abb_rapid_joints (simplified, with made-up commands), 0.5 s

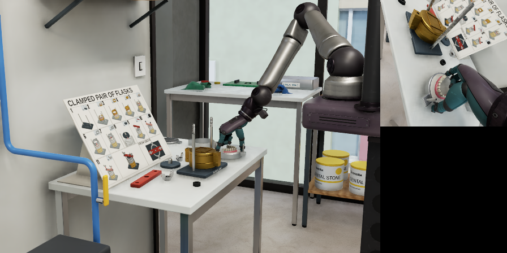R joints 45 63 39 121 -6 -13 -73, 466 28 24, 10 -7 -99, 67 74 2, 58, tips 16 -3 125, 15 98 126, 6 44 69, -10 40 61, -21 40 55. Torso joints 703. Camera -390 1562 482, 55 -81 -20, -83 -56 0
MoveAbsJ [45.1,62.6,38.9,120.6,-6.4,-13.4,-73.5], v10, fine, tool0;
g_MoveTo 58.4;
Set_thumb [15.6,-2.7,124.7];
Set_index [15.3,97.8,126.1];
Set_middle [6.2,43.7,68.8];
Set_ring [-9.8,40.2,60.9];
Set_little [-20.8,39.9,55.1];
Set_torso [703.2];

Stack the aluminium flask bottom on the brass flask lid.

MoveAbsJ [44.3,52.1,42.6,127.5,0.8,-13.5,-71.0], v100, fine, tool0;
g_MoveTo 43.5;
Set_thumb [16.3,25.7,124.7];
Set_index [16.1,72.4,128.4];
Set_middle [6.3,43.7,63.0];
Set_ring [-9.7,41.1,57.3];
Set_little [-21.2,40.8,51.3];
